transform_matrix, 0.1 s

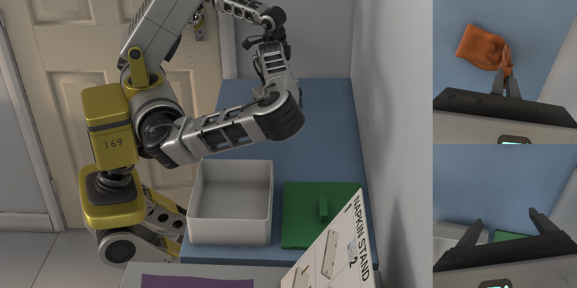R 372 -104 136, 14 8 -99, 98 10 15, 99. L 471 174 105, 9 10 -99, 53 84 13, 7. Base. Camera -84 -1292 936, 19 81 -56, 96 -28 -8
right matrix: -0.115 0.983 0.143 0.372 0.991 0.104 0.083 -0.104 0.067 0.151 -0.986 0.136; gripper: 0.099
left matrix: -0.846 0.527 0.087 0.471 0.533 0.840 0.097 0.174 -0.022 0.129 -0.991 0.105; gripper: 0.007
base: 0.000 0.000 0.000

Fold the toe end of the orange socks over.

right matrix: 0.120 0.992 0.049 0.364 0.992 -0.122 0.019 -0.171 0.025 0.046 -0.999 0.143; gripper: 0.110
left matrix: -0.785 0.608 0.119 0.451 0.619 0.775 0.126 0.151 -0.016 0.173 -0.985 0.100; gripper: 0.008
